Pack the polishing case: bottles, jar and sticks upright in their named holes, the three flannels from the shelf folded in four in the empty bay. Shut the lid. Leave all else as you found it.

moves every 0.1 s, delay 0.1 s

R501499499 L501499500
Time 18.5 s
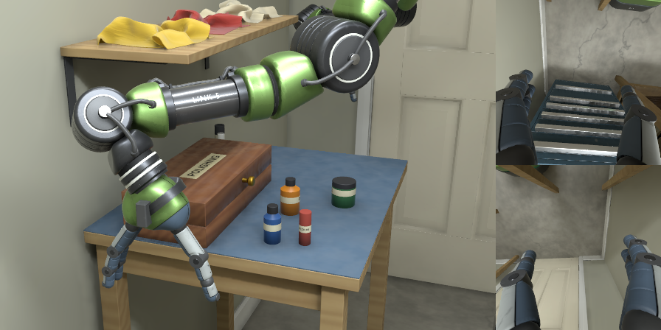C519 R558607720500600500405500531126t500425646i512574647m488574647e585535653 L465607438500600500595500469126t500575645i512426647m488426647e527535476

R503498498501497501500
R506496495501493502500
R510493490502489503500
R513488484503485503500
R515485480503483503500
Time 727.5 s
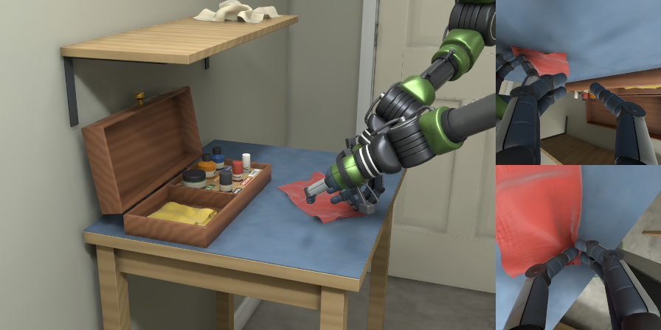C519 R558633570503596528593487534000t500492646i512503648m488506648e627540616 L533617540466567566411500455034t500526646i512475647m488475647e616527463

Rt500529482i500475485m500475486
R499502500500501501500i500476486m500476487
Rt500527483
hold
hold
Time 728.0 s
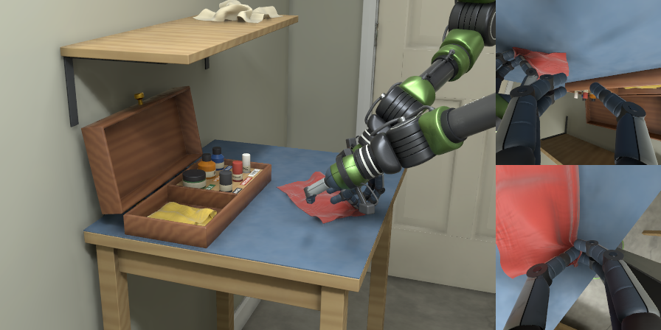C519 R558633570503596528593487533000t500493645i512502647m488505647e626540616 L533617540466567566411500455034t500526646i512475647m488475647e616527463

R499500500
R499498500500499501500
R499497500
R499495500t500525486i500478488m500479489
R500493500t500519490i500483491m500483492
R500492500t500513494i500488494m500488495
R500491500500501500500
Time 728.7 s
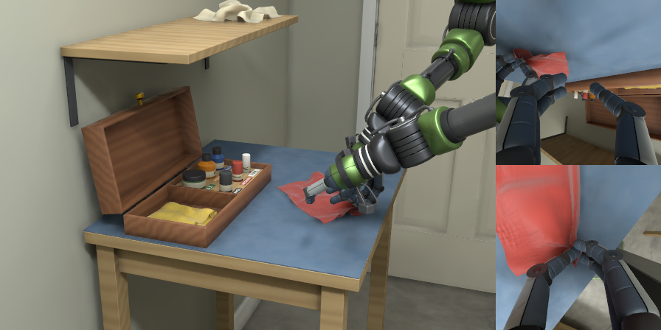C519 R557631570502596528593488534000t500493645i512502647m488505647e627540617 L533617540466567566411500455034t500526646i512475647m488475647e616527463

R499490500
R498487500499502500500
R497484499499502500500
R496483499499502500500
R495482498499502500500
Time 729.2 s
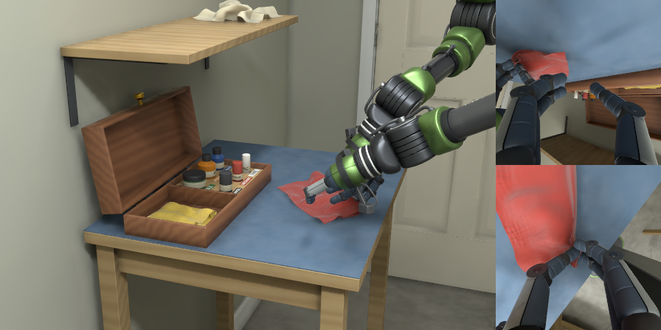C519 R556626569502596527594489532000t500493645i512502647m488505647e628540617 L533617540466567566411500455034t500526646i512475647m488475647e616527463

R495482498499503500500
R495483498499503500500
R494483498499503500500
R494483498499503501500
R493483498499503501500
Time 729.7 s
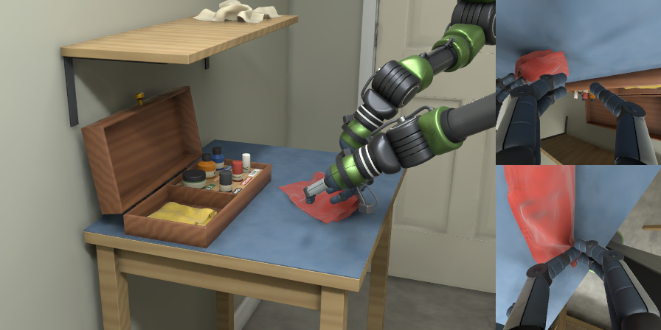C519 R554618568503597526595489529000t500493645i512502647m488505647e629540617 L533617540466567566411500455034t500526646i512475647m488475647e616527463

R493483497499503501500
R493483497499503501500
R493483497499503501500
R493483497499504501500
R493483497499504501500
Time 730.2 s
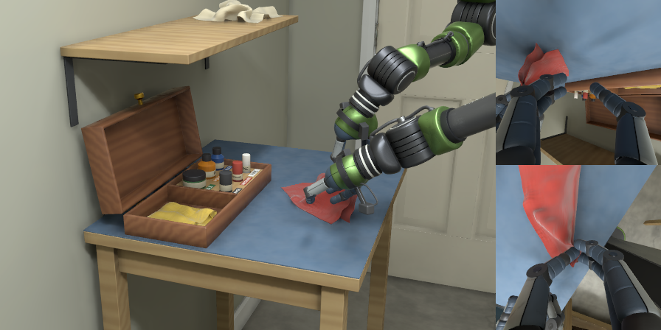C519 R551611567503597524597491524000t500493645i512502647m488505647e628540616 L533617540466567566411500455034t500526646i512475647m488475647e616527463

R493483497499504501500
R493484497499503501500
R494485498500503501500
R494486498500503501500
R495488498
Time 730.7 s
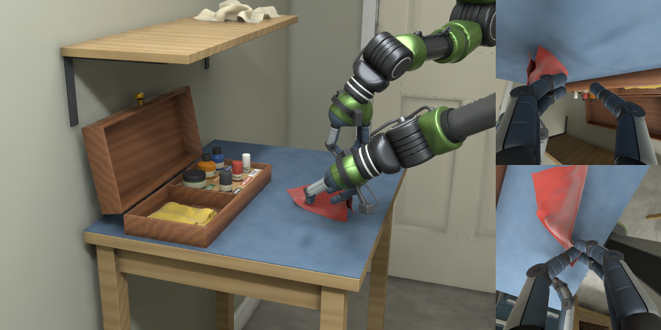C519 R548604566503597523598493519000t500493645i512502647m488505647e627540614 L533617540466567566411500455034t500526646i512475647m488475647e616527463

R496491498499502501500
R498494499
hold
hold
hold
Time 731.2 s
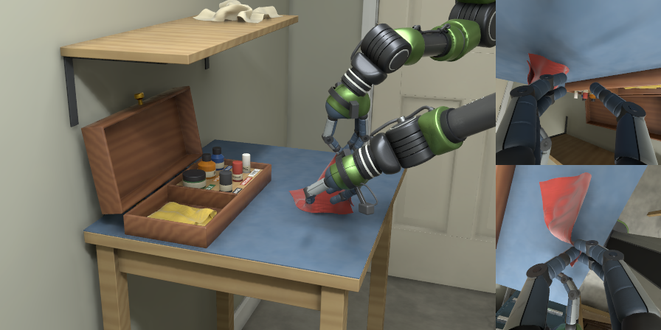C519 R546601565503598522598494517000t500493645i512502647m488505647e626541614 L533617540466567566411500455034t500526646i512475647m488475647e616527463

hold
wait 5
R498499499500501500500 L502499498
R496499497500502500500 L504499495500499500500
R493498494500503500500 L506499491499498500500
R492497492500504500500 L507499489499498500500
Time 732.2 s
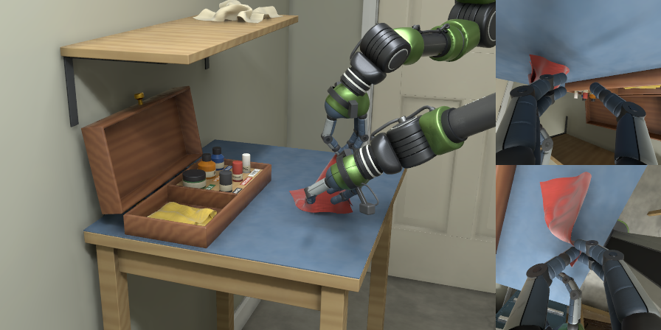C519 R545601564503598522599494516000t500493645i512502647m488505647e625541613 L533617539466567566411500454034t500526646i512475647m488475647e617526462

R491497491500504500500 L509499489499498500500
R491496491500505500500 L511499489499498499500
R491497492500505500500m500489495 L512499490
R491496492500505500500 L512499491500498500500
R491497493500504500500 L513499492
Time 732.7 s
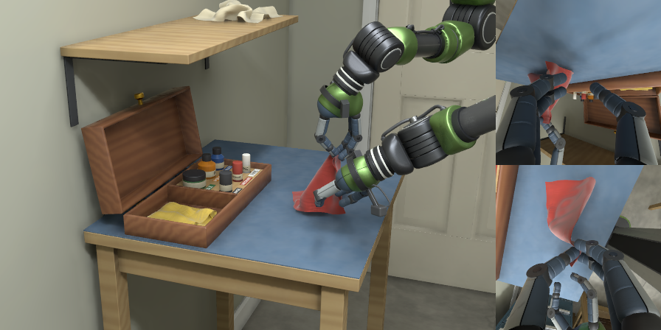C519 R542599561504598522599494509000t500493645i512503647m488505647e620542608 L538616535465568564412500452034t500526646i512475647m488475647e615524455

R491497493500504500500 L512499494500499500500
R493498494500503500500 L510499495
R495498495500503500500 L508499497
hold
hold
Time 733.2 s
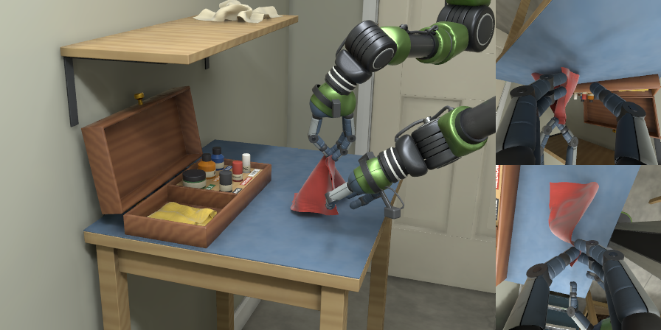C519 R538598557506598521600493504000t500493645i512503648m488505647e616542605 L542616532464568564413500451034t500526646i512475647m488475647e601522444

L501500501
hold
hold
hold
hold
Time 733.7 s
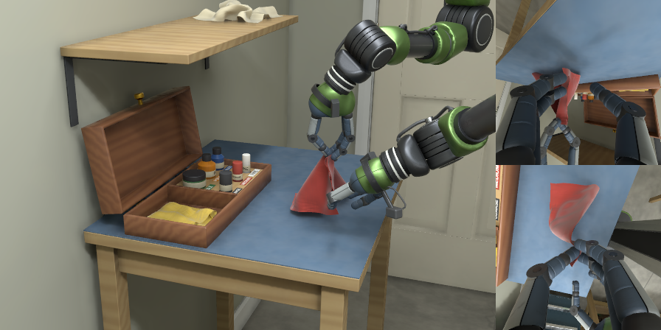C519 R538598557506598521600493503000t500493645i512503648m488505647e616542605 L542616532464568564413500451034t500526646i512475647m488475647e601522444

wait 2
L501500504
L501502507500501500500
L502504512500503500500
L502505514500504501500
L502506516501505501500
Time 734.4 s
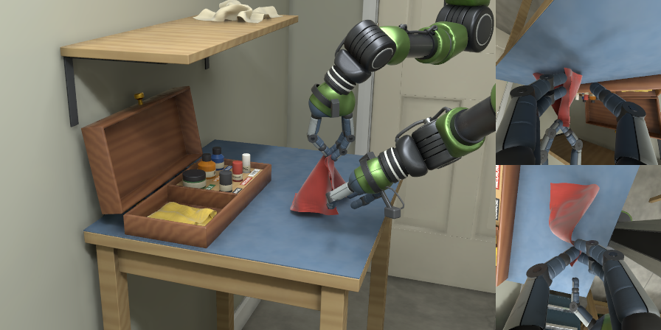C519 R538598557506598521600493503000t500493645i512503648m488505647e616542605 L542617535466568565412500453034t500526646i512475647m488475647e597523445

L502506517501505501500
L501505517501505500500
L501505517500504500500
L498504517500503500500
L497503517
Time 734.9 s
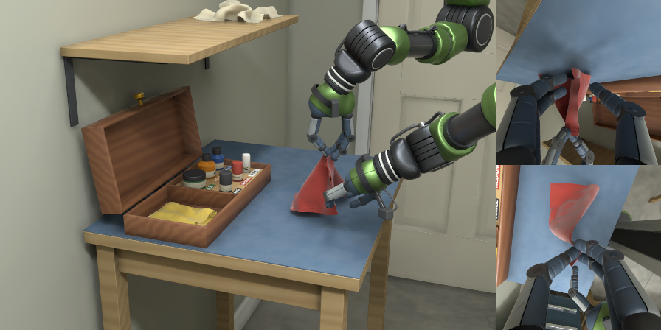C519 R538598557506598521600493503000t500493645i512503648m488505647e616542605 L542619543469567568409500459034t500526646i512475647m488475647e597526450

L496503516
L496502517
L495502516
L495502515
L496502511
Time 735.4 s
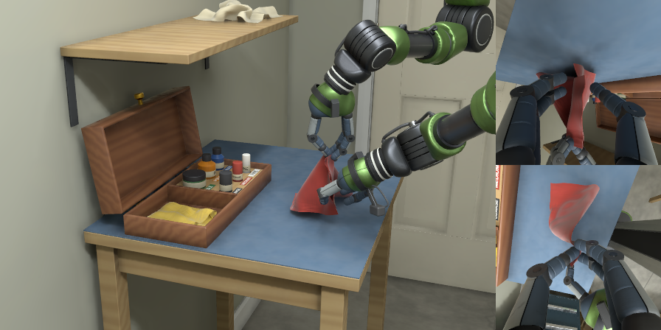C519 R538598557506598521600493503000t500493645i512503648m488505647e616542605 L540621549470567568409500460034t500526646i512475647m488475647e596530455

L498501509
L499500506
hold
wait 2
Lt500494500i500506500m500505500
hold
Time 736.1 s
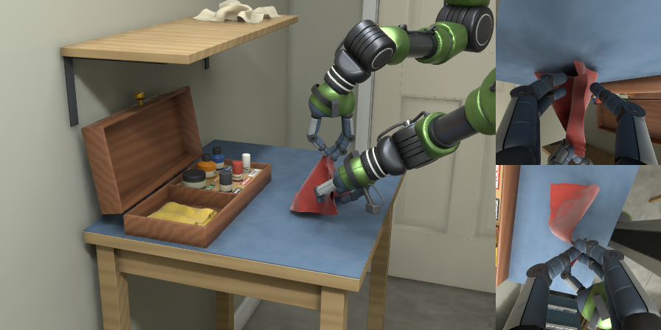C519 R538598557506598521600493503000t500493645i512503648m488505647e616542605 L539621552470567568409500460034t500526646i512475647m488475647e595531457

Lt500494500i500506500m500506500
Lt500494500i500506500m500506500
Lt500494500i500506500m500506500
Lt500494500i500506500m500506500
Lt500494500i500506500m500506500
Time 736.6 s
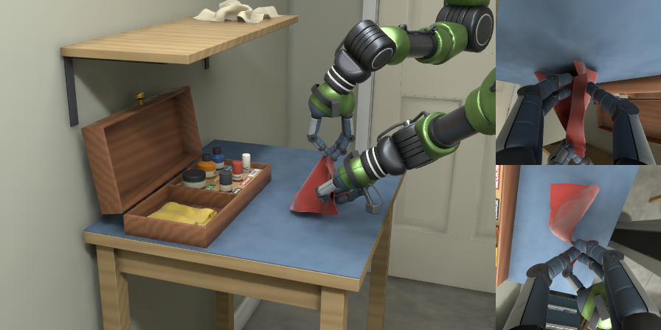C519 R538598557506598521600493503000t500493645i512503648m488505647e616542605 L539621552470567568409500460015t500516646i512484647m488484647e595531457

Lt500494500i500506500m500506500
Lt500494500i500506500m500506500
Lt500494500i500506500m500506500
Lt500494500i500506500m500506500
Lt500494499i500507499m500506499
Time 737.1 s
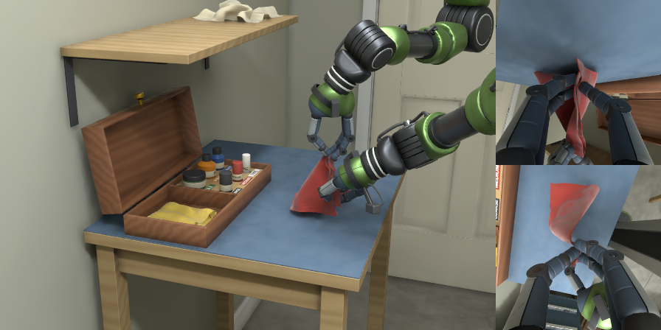C519 R538598557506598521600493503000t500493645i512503648m488505647e616542605 L539621552470567568409500460000t500508646i512492648m488492647e595531457

Lt500495499i500508499m500507499
Lt500492496i500507497m500507497
Lt500481490i500515492m500515493
Lt500471483i500523488m500523488
Lt500469480i500525486m500525486
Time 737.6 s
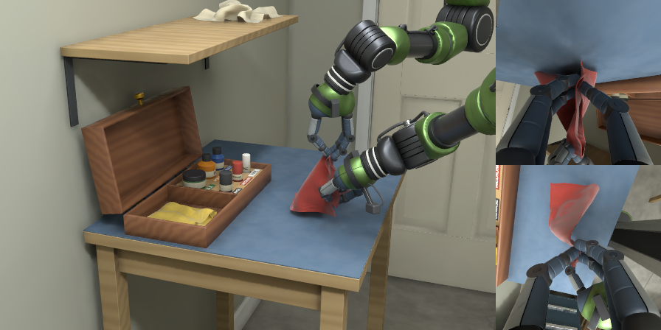C519 R538598557506598521600493503000t500493645i512503648m488505647e616542605 L539621552470567568409500460000t500507646i512495647m488493648e595531457

hold
hold
Li500523487
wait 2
R500498502498501500500 L500496499498501498500
R499496504497502501500 L499491498496502497500
R499493507495502501500 L498486497494503495500
R499492508493503502500 L497482497492503494500
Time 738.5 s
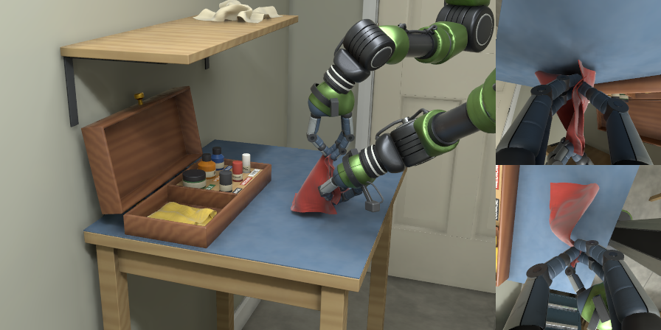C519 R538598558506598519600494502000t500493645i512503648m488505647e617542606 L539619551472570566408501461000t500506646i512496647m488493648e599530457

R499492509492504502500 L497479497491503493500
R498491509492504502500 L497478497491504492500
R498492510492504502500 L497478497491504492500
R498492509492504502500 L496478497491504492500
R498492509492504502500 L496479496490504493500
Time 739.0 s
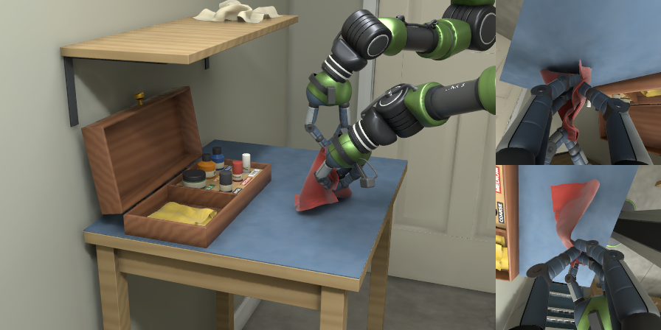C519 R537594562504600507600496497000t500493645i512503648m488505647e622541609 L538611549484580558407507465000t500506646i512496647m488493648e608529460

R498491509493504502500 L496479496490504493500
R497491509493504502500 L495478497490505493500
R497491508493504502500 L494477497490505494500
R497490508492504502500 L492476498491505495500
R496489507492504502500 L491476498491505497500
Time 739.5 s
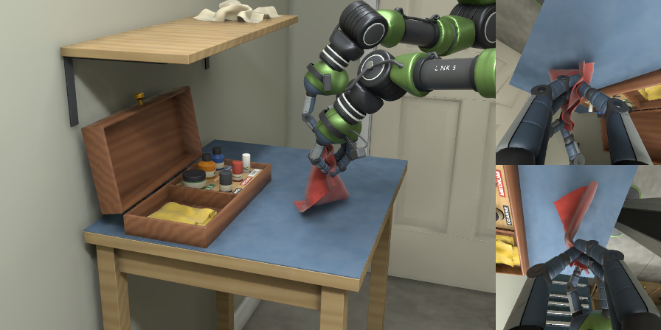C519 R535591565501600496600498492000t500493645i512503648m488504647e626541610 L536602547496589546405511469000t500506646i512496647m488493648e611530466

R495488506493504502500 L489477499492505498500
R494487505493504502500 L489477499492505500500
R493486504493505502500 L488477499492504500500
R493485503493505502500 L488478499492504500500
R493485503493505501500 L487477500492504501500t500471482
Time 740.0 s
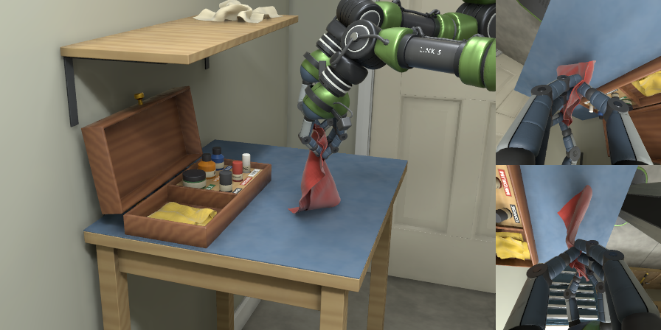C519 R532585567498599484599500485000t500493645i512503648m488504647e628541610 L531592546501594535404510475000t500506645i512497647m488493648e608533471

R493484502494505501500 L488478500492504501500
R492484502494505501500 L488477500493504501500
R492484502494504502500 L488478499493505500500
R492485502494504502500t500515493i500486493m500488494 L488477499492505500500
R493485502494505502500t500517491i500484492m500486493 L488478499492504500500
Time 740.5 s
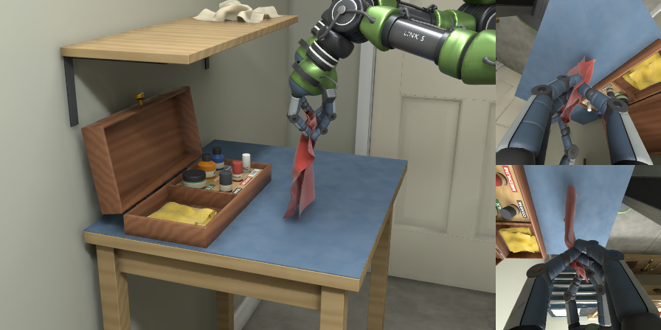C519 R529578567494597475598500478000t500493645i512503648m488504647e628541609 L525582546502597524402507480000t500505645i512497647m488493648e603537477

R493485502494505501500t500520489i500482490m500484492 L488477499492504501500
R493484502494505501500t500522487i500480488m500482490 L488478499493504501500
R493485502494504501500t500524485i500478487m500480489 L489479499493504501500
R494487502495504501500t500527484i500476486m500478488 L490481499493504501500
R495489502496504501500 L492484499494503500500
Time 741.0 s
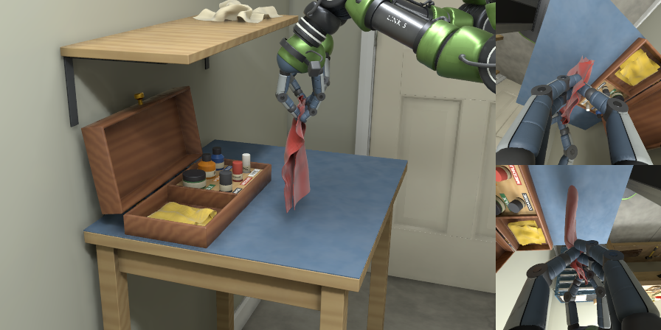C519 R525572567491594466596499472000t500494645i512502647m488504646e627541607 L520573546502599513401504486000t500505645i512496647m488492648e596539484

R497491502497503501500 L494487499496502500500
L497492499
hold
hold
hold
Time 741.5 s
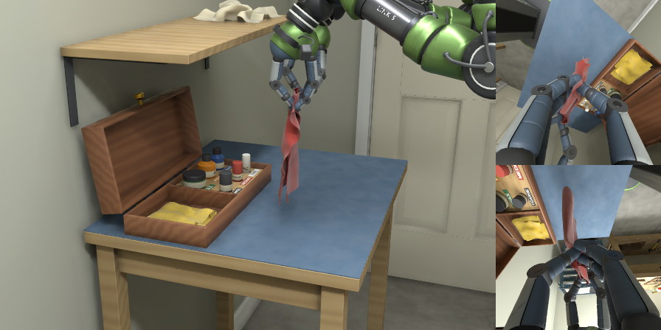C519 R523569568488592463595499469000t500494645i512502647m488504646e626541607 L518569546503600509401504489000t500505645i512496647m488492648e593540486

hold
hold
hold
hold
hold
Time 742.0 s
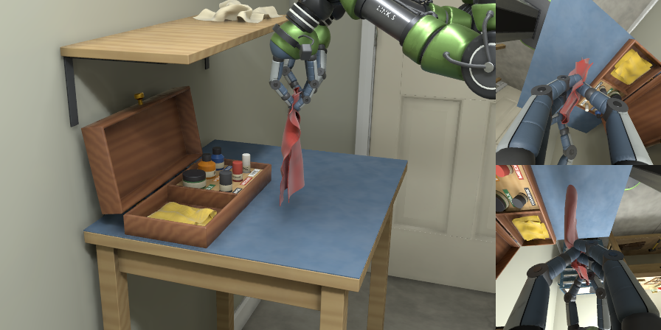C519 R523569568488592463595499469000t500494645i512502647m488504646e626541607 L518569546503600509401504489000t500505645i512496647m488492648e593540486

hold
hold
hold
hold
hold
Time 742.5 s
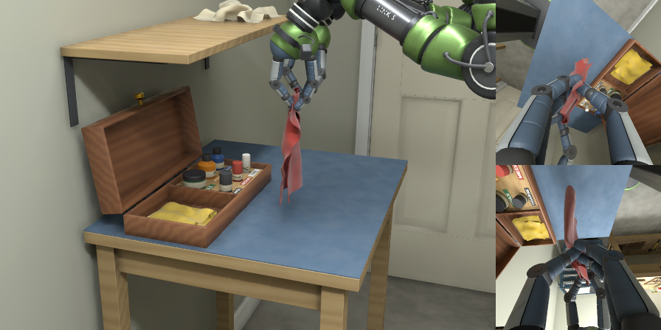C519 R523569568488592463595499469000t500494645i512502647m488504646e626541607 L518569546503600509401504489000t500505645i512496647m488492648e593540486

hold
hold
hold
hold
hold
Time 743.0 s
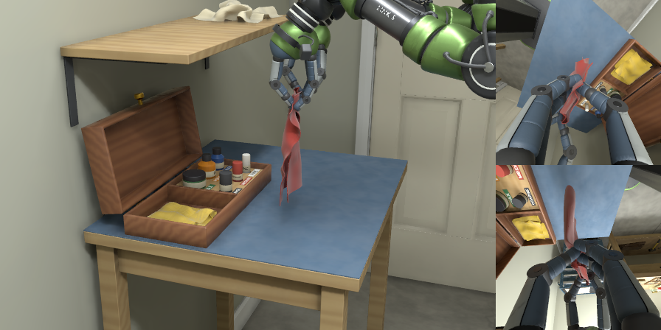C519 R523569568488592463595499469000t500494645i512502647m488504646e626541607 L518569546503600509401504489000t500505645i512496647m488492648e593540486

hold
R498500499501500502500 L497499497500500503500
R495500497502500505500 L493499495501500506500
R491500494503501508500 L490498493502500509500
R489501492504501510500 L487498492503500511500
R488501492505501511500 L486498491503500512500
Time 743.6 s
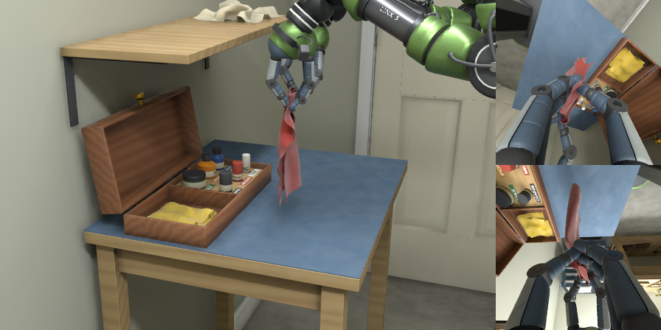C519 R520569566481592465594507468000t500494645i512502647m488504646e626541608 L514569544495599510401496489000t500505645i512496647m488492648e596539485

R487500492505501512500 L485499491503500512500
R487500492505501512500 L485499491503500512500
R486500492505501512500 L484499492504500513500
R486500491505500512500 L484498491504501513500
R486500491505500512500 L484498491503501513500
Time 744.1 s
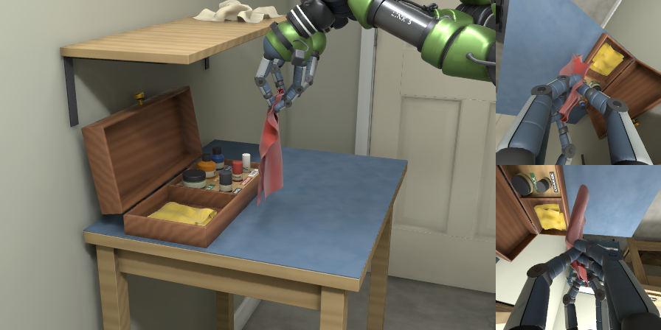C519 R513569562465589471591526468000t500494645i512502647m488504646e626541609 L507568541477596515403479489000t500504645i512496647m488492648e602538481

R486501491505501512500 L485498491503500513500
R486501491505501512500t500526484 L485499492503500513500
R486501492505501512500 L485499492504500513500
R486501492505501512500 L485499492504500513500
R486501493505501513500 L484499492504500513500
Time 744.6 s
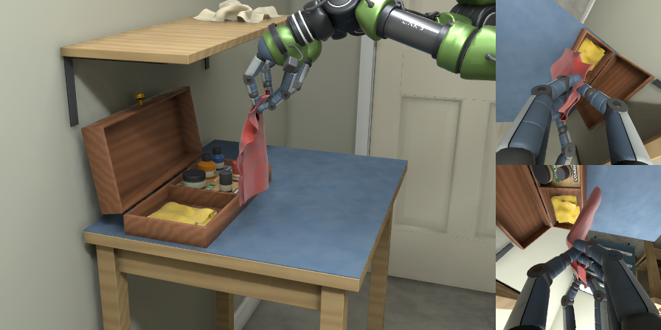C519 R506569558449583477585543469000t500494645i512502647m488504646e623541609 L499567537460590519408462488000t500504645i512496647m488492648e608536479

R485501493505500513500 L484499493504500512500
R484501495505500512500 L483500495504500512500
R483502496505500512500 L482501496504500513500
R482503498505500512500 L481501498504500513500
R482503499505500512500 L481502499504500513500
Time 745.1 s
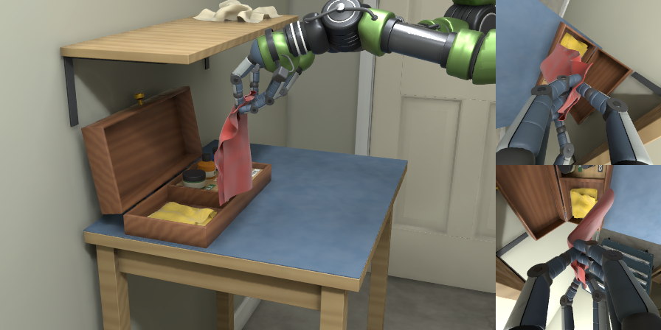C519 R498569556435574483575560472000t500495644i512502647m488504647e621542607 L491568535445580523417447486000t500504645i512496647m488492648e611535480

R481503500505500512500 L481502500504499512500
R481503502505500512500 L481502501504500512500
R481504503504500511500 L480503502504500511500
R481505504504500511500 L481504503504500511500
R481506504504500510500 L481505505504500510500
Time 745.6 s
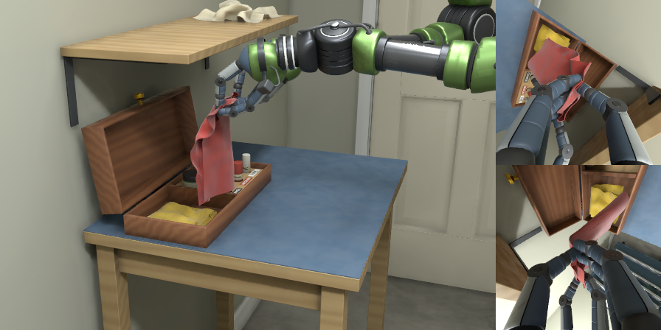C519 R489570556423562487563573476000t500495644i512501647m488504647e617542605 L482568536432568527427434482000t500504645i512496647m488492648e609536484

R481507505504500509500 L481506505504500510500
R482507506504500508500 L483506505503500508500
R484506506503500508500 L485506505503500507500
R488505505503500506500 L488505505503500506500
R491504504502500505500 L491504505502501505500
